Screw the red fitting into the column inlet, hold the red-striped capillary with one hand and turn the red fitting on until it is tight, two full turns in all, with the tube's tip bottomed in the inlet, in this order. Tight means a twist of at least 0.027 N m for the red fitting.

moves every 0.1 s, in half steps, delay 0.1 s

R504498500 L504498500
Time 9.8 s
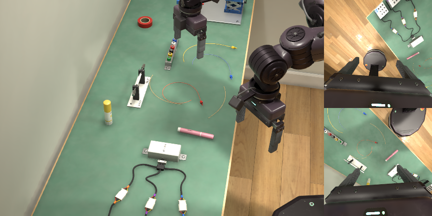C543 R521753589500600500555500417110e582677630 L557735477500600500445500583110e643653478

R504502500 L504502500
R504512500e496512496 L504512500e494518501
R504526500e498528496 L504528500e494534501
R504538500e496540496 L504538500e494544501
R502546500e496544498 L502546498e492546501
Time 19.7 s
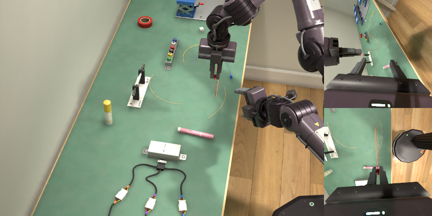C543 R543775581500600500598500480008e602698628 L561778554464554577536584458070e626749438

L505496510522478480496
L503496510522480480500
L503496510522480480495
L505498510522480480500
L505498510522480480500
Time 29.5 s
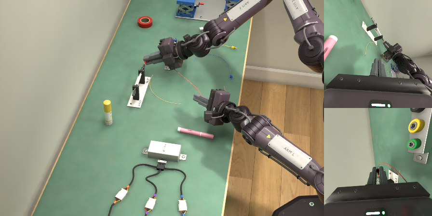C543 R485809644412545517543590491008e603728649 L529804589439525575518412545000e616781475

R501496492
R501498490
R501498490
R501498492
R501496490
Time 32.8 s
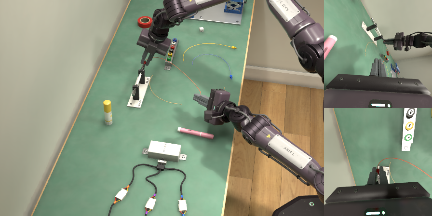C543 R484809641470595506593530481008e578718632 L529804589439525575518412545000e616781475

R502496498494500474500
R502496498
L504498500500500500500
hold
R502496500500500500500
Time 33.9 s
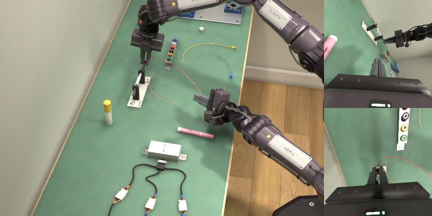C543 R485810641489599502597511480008e567720621 L529804589439525575518412545000e616781475

hold
hold
hold
R506500503503500508500
R502506504506500524500
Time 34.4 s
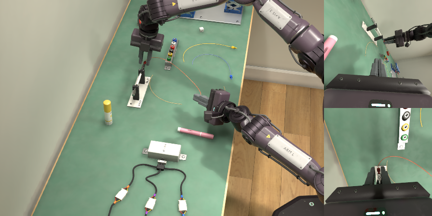C543 R484809641488599502597512480017e567720621 L529804589439525575518412545000e616781475

R502506502507500533500e558502561
R502500500505500536500
R500496498507500537500
R500496496507500537500
R500496498507500537500
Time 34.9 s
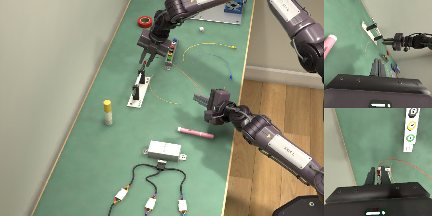C543 R484811642461592508590540482017e583720636 L529804589439525575518412545000e616781475

R502496500507500537500
R502494500507500535500
R502494500507500535500e519494506
R500496500507500537500
R500496500507500537500
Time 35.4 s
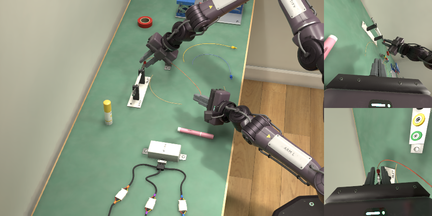C543 R483810641432572514571569486017e594717641 L529804589439525575518412545000e616781475

R500494500507500537500
R500496500507500537500
R502496500505500530483
R504496500503500516500
hold
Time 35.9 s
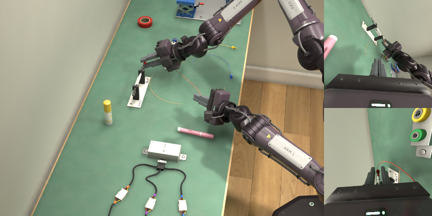C543 R483810642413545518544589490017e594720642 L529804589439526575518412545000e616781475

R502498498500500500500
R502500498497498490500
R502500498494498474500
R502500498493500467500
R502500498493500465500
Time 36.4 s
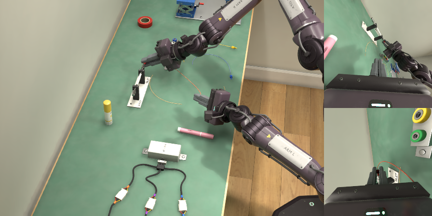C543 R483810642416552516551586490008e595719642 L529804589439525575518412545000e616781475

R502500498493500465500
R502500500493500465500
R502500500493500465500
R502500500493500465500
R502500498493500465500e456516484
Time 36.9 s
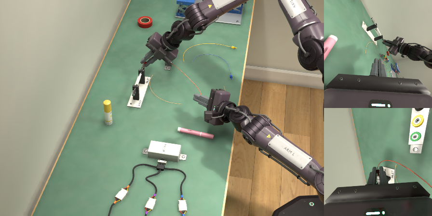C543 R484810641439578512577562484008e592718640 L529804589439525575518412545000e616781475

R504500498493500465500
R504500500493500465500
R504500500493500467500
R504500500493500467500
R504500500493500468500
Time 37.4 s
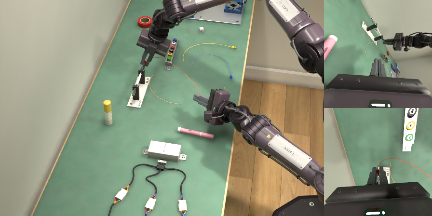C543 R484811641470595506593531481008e579722634 L529804589439526575518412545000e616781475

R504500500496500474510
R502500500499500486509
R502500500
hold
R504498500500500504500
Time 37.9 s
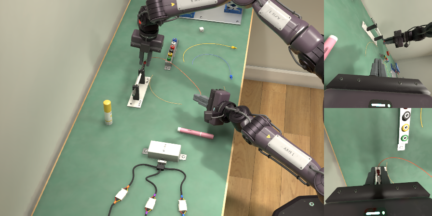C543 R484811641489599502597511480018e567723622 L529804589439525575518412545000e616781475

R504496500503500516500
R502494502507500528500e551498554
R502494500507500533500e559490551
R502496500507500535500e558488543
R500496498507500537500
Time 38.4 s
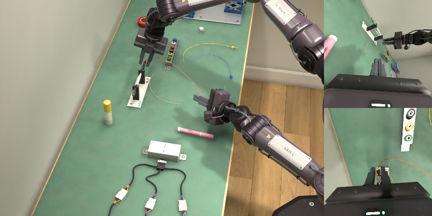C543 R484811642472596506594529481017e577721632 L529804589439525575518412545000e616781475

R500496498507500537500
R500496498507500535500
R502496500507500535500
R502496500507500537500
R502494500507500537500
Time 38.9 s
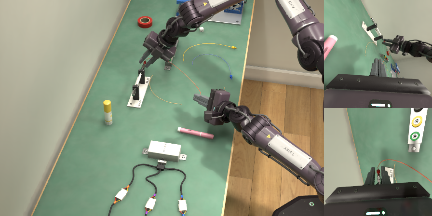C543 R483810641441580512578560484017e591718640 L529804589439525575518412545000e616781475

R500494500507500537500
R500496500507500537500
R500496498507500535500
R500496498507500535483
R502496500504500526500
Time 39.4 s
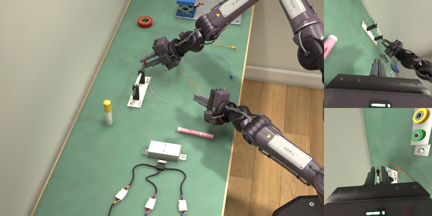C543 R483810641418554517553584489017e595719642 L529804589439526575518412545000e616781475

R504498500503500514500
R502496500502500504500
R502498500500498498500
R502498498497498484500
R502500498493500470500
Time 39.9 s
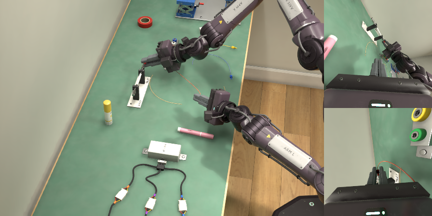C543 R483810641412544518543590491008e594720642 L529804589439525575518412545000e616781475

R504500500493500467500
R504500500493500465500
R504500500493500465500
R504500500493500465500
R504500500493500465500e467508489
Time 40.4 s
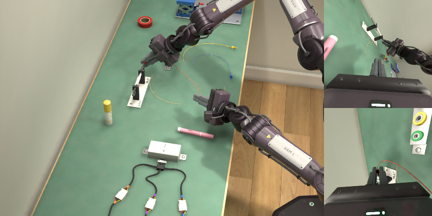C543 R483810641430570514569571486008e594718641 L529804589439525575518412545000e616781475

R504500500493500465500
R504500500493500465500
R504498500493500467500
R504498500493500467500
R504498500493500467500
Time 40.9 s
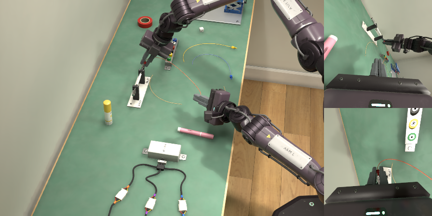C543 R484811641459591508589542482008e584721638 L529804589439526575518412545000e616781475

R504498502495500468500
R504498502495500472500
R504498500496500476500
hold
hold
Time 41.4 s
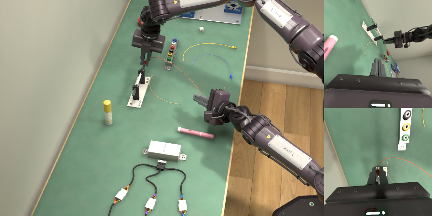C543 R484811641487599502597513480008e568723624 L529804589439525575518412545000e616781475

hold
R502498500500500500510
R502498500500500500509
hold
hold
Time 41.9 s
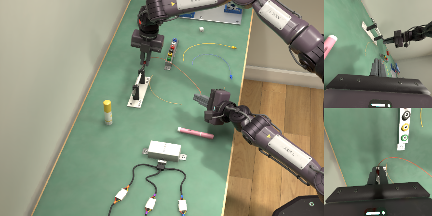C543 R484811641489599502597511480008e567723623 L529804589439525575518412545000e616781475

hold
hold
R506496499502500504500
R504496502503500516500
R504496502504500526500e551500554
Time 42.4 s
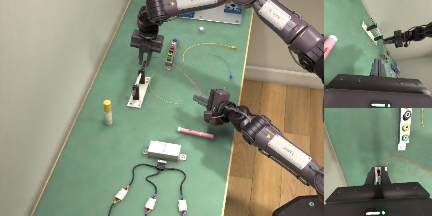C543 R484811641487599502597513480017e567723624 L529804589439525575518412545000e616781475

R502496500507500532500e557492549
R502496498507500535500e556490541
R502496496507500535500
R500496498507500535500
R500496500507500537500
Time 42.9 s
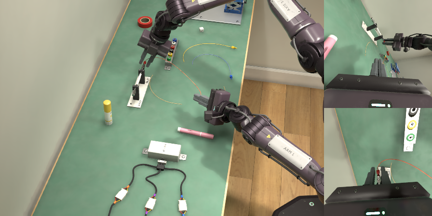C543 R484811641459591508589541482017e584721637 L529804589439525575518412545000e616781475

R502496500507500537500
R502494500507500535500
R500496500507500535500 L504498498
R500496500507500537500
R502496500507500537500
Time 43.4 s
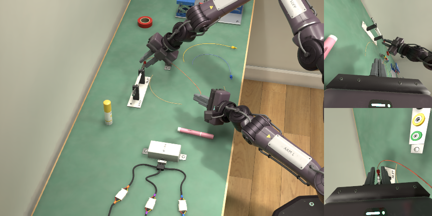C543 R483810641431571514570570485017e594718641 L529804589439525575518412545000e616781475

R500494500507500537500
R500496498507498535483
R502496500507500528500
R504496500503500514500
hold
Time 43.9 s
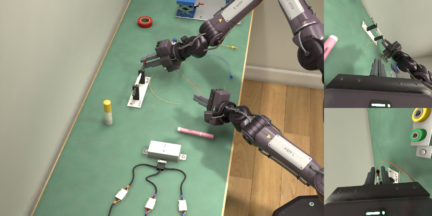C543 R483810641412545518544589491017e595721643 L529804589439526575518412545000e616781475

R502498500500500498500
R502498500497500486500
R502500500496500474500
R502500500493500467500
R504500500493500465500
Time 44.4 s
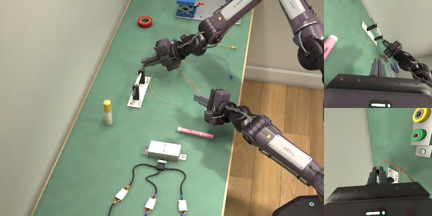C543 R483810641417553517552585489008e595719643 L529804589439525575518412545000e616781475

R504500500493500465500
R504500500493500465500e475504492
R504500500493500465500
R504500500493500465500
R504500500493500465500
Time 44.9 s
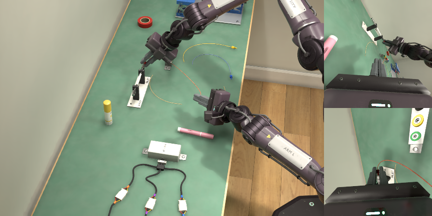C543 R483810641440579512578561484008e592719641 L529804589439525575518412545000e616781475

R504498500493500465500
R504498500493500468500
R504498500495500470500
R504498502495500472500
R504498502494502474500
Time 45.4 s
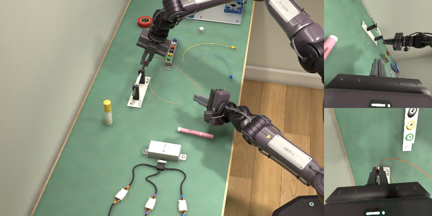C543 R484811641469595506593531481008e579724635 L529804589439526575518412545000e616781475

R504498502496502474510
R504498500498500480509
hold
hold
hold
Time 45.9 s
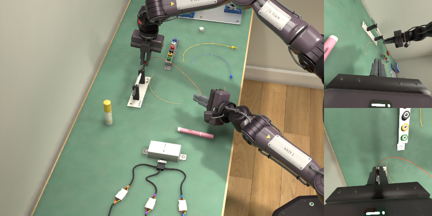C543 R484811641489599502597511480012e567724623 L529804589439525575518412545000e616781475

R504498500 L504498500
hold
R504498500501500508500
R502496502504500520500
R502496502507500528500e553500553
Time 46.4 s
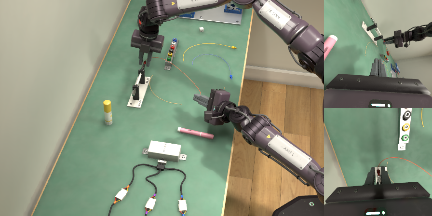C543 R484811641486599503597514480017e568724625 L529804589439525575518412545000e616781475

R502496500507500532500e556490545 L504496500
R502494498507500533500
R502494496507500535500 L502498496
R500496498507500535500
R500498500507500535500
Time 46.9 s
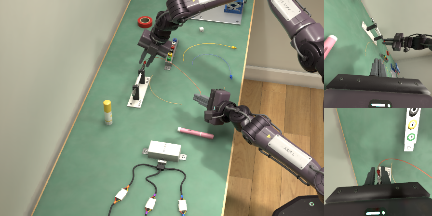C543 R484810641458590509588543482017e585722638 L529804589439525575518412545000e616781475

R502496500507498537500
R502496500507498537500
R500494500507500537500
R500496500507500537500
R502496500507500535500
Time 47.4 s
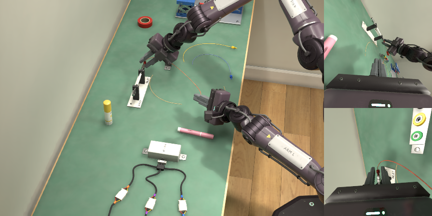C543 R483810641430570514568572486017e595719642 L529804589439525575518412545000e616781475

R502496498507500535500
R500494498507500535483
R502496500504500526500
R504498500501500512500
hold
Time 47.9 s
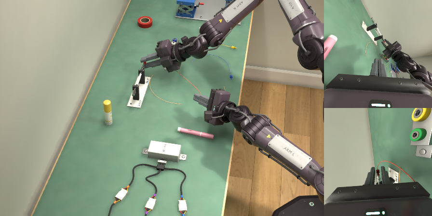C543 R483810641412545518544590491017e595721643 L529804589439526575518412545000e616781475

R502498500500500496500
R502500498496498482500
R502500498495498470500
R502500498493500465500
R504500500493500465500e489496493
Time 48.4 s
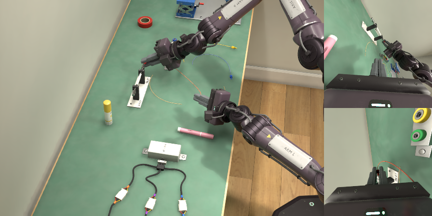C543 R483810641417554516553584489008e596720643 L529804589439525575518412545000e616781475

R504500500493500465500
R504500500493500465500
R502500498493500465500
R502500498493500465500
R502500500493500467500
